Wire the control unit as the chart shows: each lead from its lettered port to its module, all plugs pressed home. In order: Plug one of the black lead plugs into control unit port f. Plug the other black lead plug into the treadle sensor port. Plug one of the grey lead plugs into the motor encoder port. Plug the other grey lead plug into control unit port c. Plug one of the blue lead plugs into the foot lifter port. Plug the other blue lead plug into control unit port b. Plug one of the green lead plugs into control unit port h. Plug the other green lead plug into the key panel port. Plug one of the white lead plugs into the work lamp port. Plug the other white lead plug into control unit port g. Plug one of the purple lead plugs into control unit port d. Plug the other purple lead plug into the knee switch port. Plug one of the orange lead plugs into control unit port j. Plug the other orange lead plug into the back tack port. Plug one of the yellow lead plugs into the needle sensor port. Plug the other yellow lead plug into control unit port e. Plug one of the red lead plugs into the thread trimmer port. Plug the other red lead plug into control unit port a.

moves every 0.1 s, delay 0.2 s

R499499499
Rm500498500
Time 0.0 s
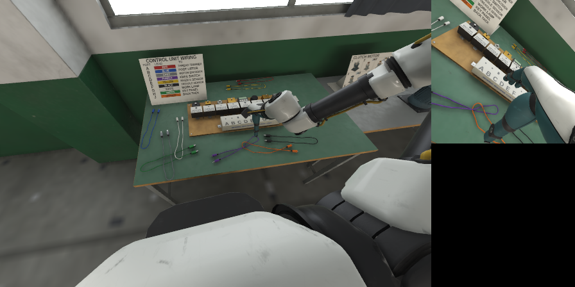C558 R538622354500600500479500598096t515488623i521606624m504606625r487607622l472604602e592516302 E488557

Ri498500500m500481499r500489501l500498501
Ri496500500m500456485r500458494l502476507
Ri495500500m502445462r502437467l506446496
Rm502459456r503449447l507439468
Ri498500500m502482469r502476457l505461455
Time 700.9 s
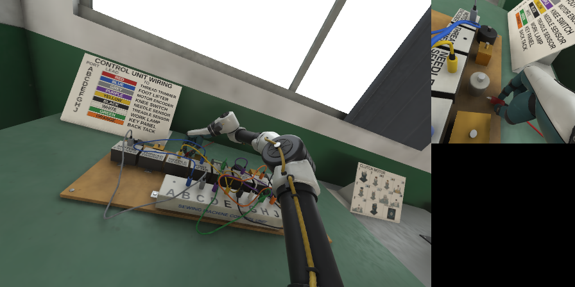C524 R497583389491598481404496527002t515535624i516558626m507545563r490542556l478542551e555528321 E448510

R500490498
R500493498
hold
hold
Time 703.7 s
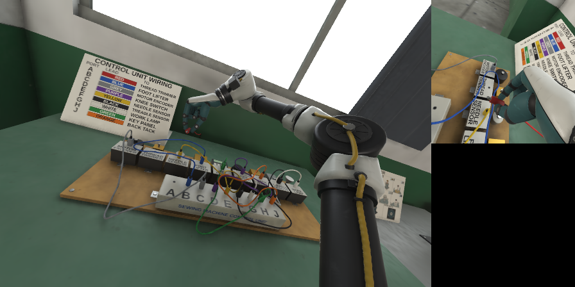C524 R491545360493598481402497519002t515535624i516558626m507545564r490543557l478542551e568508306 E448510

R493500470499498500500
R492501470500497500500
R492501471500497500500
R493500473
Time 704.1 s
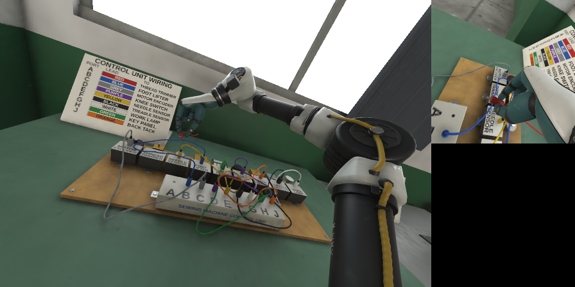C524 R488545350494598480401497516002t515535624i516558626m507545564r490543557l478542551e573507303 E448510

R495500478500499500500
R496499483500499501500
R497499488500499501500
R499499492t502508498l501499501
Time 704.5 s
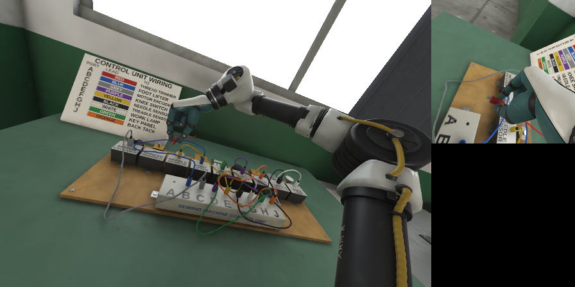C524 R486546340494598480401497514002t515535624i516558626m507545564r490543557l478542551e575506301 E448510

hold
R500498498
hold
hold
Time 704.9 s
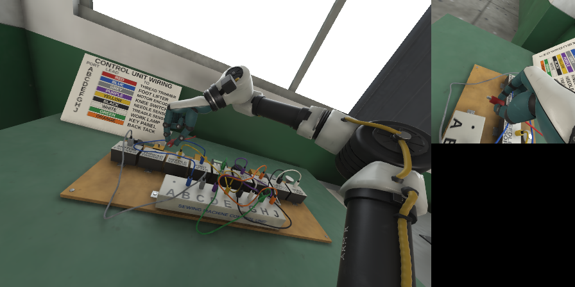C524 R485546338494598480401496513002t516535625i516558626m507545564r490543557l479541552e576506301 E448510

hold
hold
hold
hold
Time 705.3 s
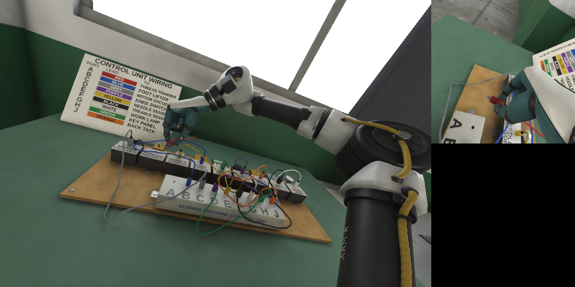C524 R485546338494598480401496513002t516535625i516558626m507545564r490543557l479541552e576506301 E448510

hold
hold
hold
hold
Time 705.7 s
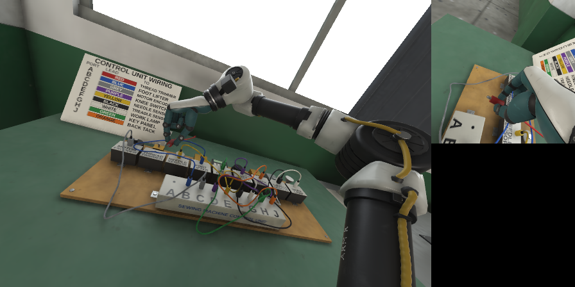C524 R485546338494598480401496513002t516535625i516558626m507545564r490543557l479541552e576506301 E448510

hold
hold
hold
hold
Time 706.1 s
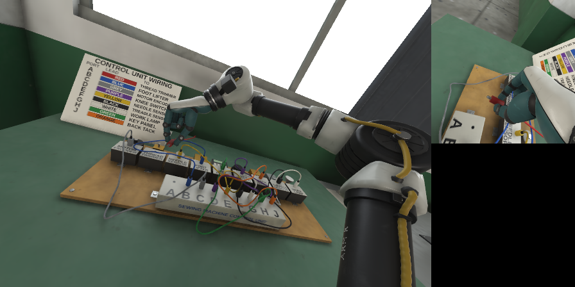C524 R485546338494598480401496513002t516535625i516558626m507545564r490543557l479541552e576506301 E448510

R500498496
R500497494
R499497492500499500500
R499497492
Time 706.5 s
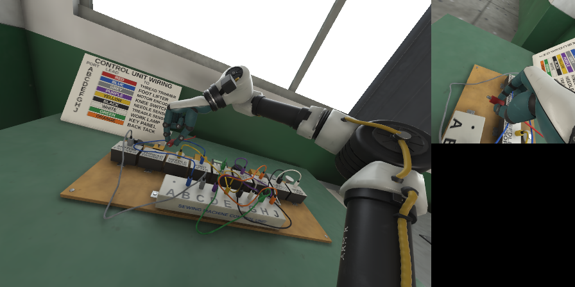C524 R485546338494598480401496513002t516535625i516558626m507545564r490543557l479541552e576506301 E448510

R499498492
R500498493
R500498493
R500498492
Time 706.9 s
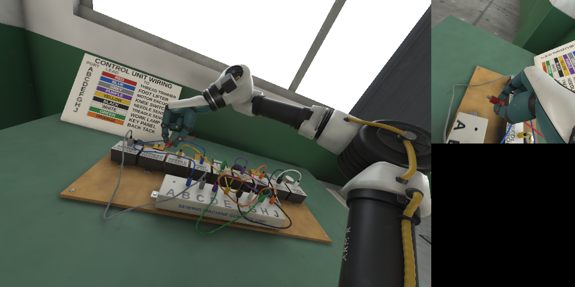C524 R484546335494598480401496512002t516535625i516558626m507545564r490543557l479541552e577505300 E448510

R499497492500499500500
R499497492
R499497492
R500498492
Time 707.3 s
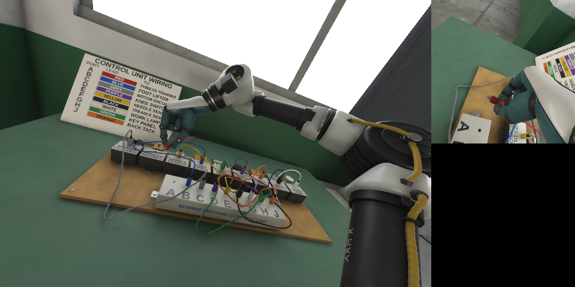C524 R484546333494598479401496512002t516535625i516558626m507545564r490543557l479541552e577505299 E448510

R500498492
R499498493
R499497493500499500500
R499497492
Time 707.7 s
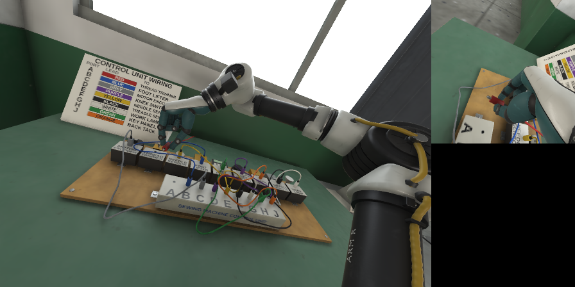C524 R484546330494598479401496511002t516535625i516558626m507545564r490543557l479541552e578505299 E448510

R499498492
R499498492t500507498i502491497
R500498493
R500497493
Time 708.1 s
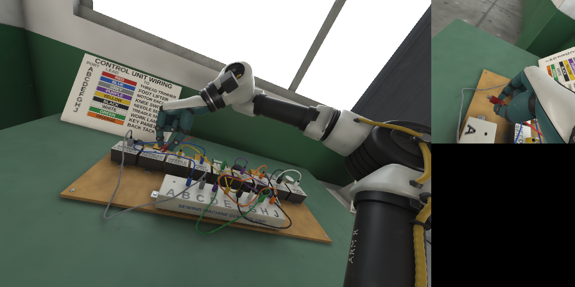C524 R483545328494598479401496511002t516535625i516558626m507545564r490543557l479541552e579504298 E448510

R500498492
R499498492500499500500
R499498492
R499497493
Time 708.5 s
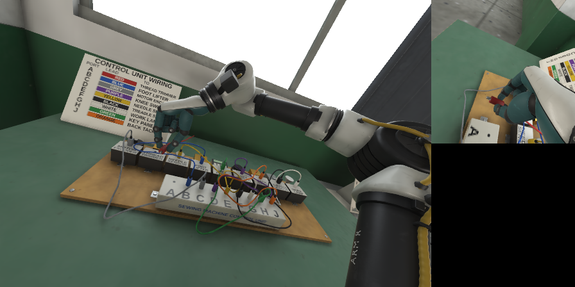C524 R483545325494598479401496510002t516534625i517558626m507545564r490543557l479541552e579504297 E448510

R500497492
R500497492
R499498492
R499498493
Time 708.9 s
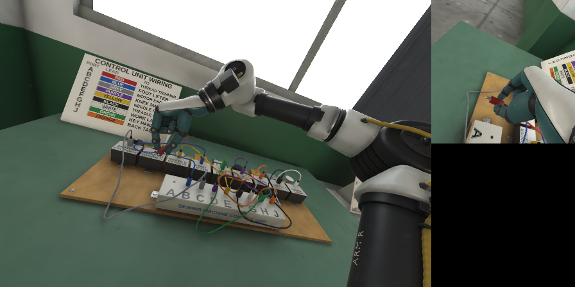C524 R483545323494598479401496510002t516534625i517558626m507545564r490543557l479541552e580503296 E448510

R499498493500499500500
R500498492
R500498492
R500498492
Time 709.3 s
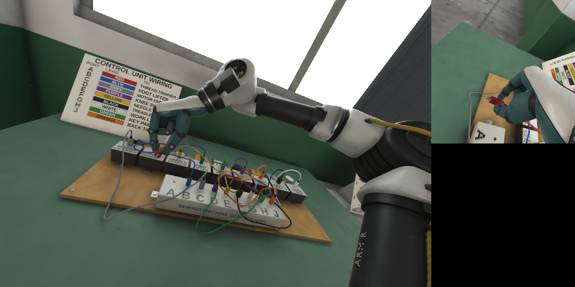C524 R482545320495598479400496509002t516534625i517558626m507545564r490543557l479541552e580503296 E448510

R499497492
R499498492t502508498
R499498492501499500500
R500498493
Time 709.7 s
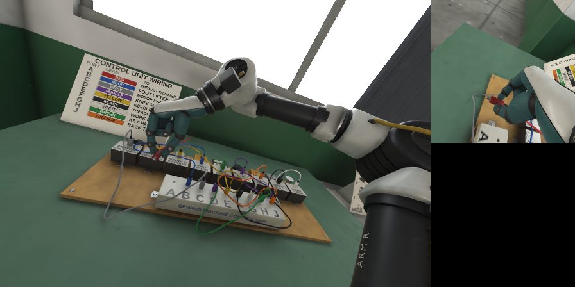C524 R482544318495598479400496509002t516534625i517558626m507545564r490543557l479541552e580502295 E448510

R500497493
R499498493
R499498492
R499498492
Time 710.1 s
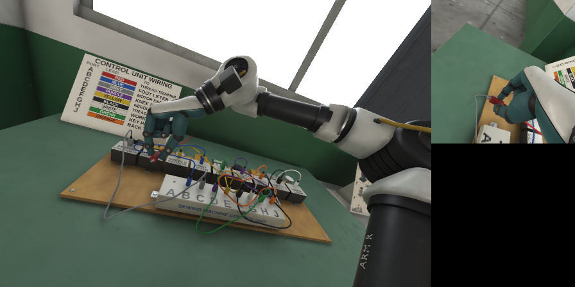C524 R482544315495598480400496508002t516534625i517558626m507545564r490543557l479541552e581502294 E448510

R500497492500499500500
R500498493
R500498492
R499498492
